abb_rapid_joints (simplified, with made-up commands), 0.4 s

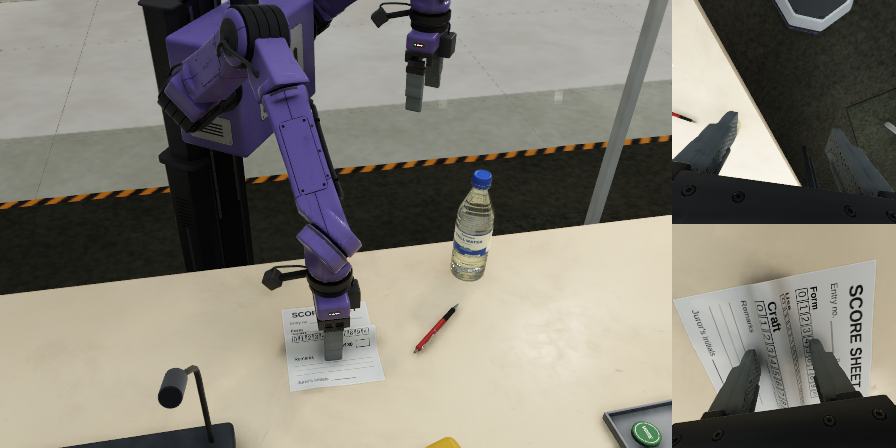R joints 138 13 -30 92 30 -54 -60, 478 -494 13, 0 0 -100, -55 83 0, 53. L joints 129 -8 75 53 91 122 -163, 480 -94 273, 0 0 -100, 0 100 0, 94. Torso joints 685. Camera 794 -1143 821, -33 71 -62, 91 42 0
T_ROB_R: MoveAbsJ [138.0,13.1,-30.1,91.8,29.6,-54.5,-60.4], v10, fine, tool0;
T_ROB_R: g_MoveTo 52.9;
T_ROB_L: MoveAbsJ [129.1,-8.2,75.3,53.1,90.6,122.1,-162.7], v10, fine, tool0;
T_ROB_L: g_MoveTo 94.0;
Set_torso [684.6];

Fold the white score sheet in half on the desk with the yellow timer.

T_ROB_R: MoveAbsJ [138.6,12.9,-30.3,91.9,29.6,-55.2,-60.0], v20, fine, tool0;
T_ROB_R: g_MoveTo 45.4;
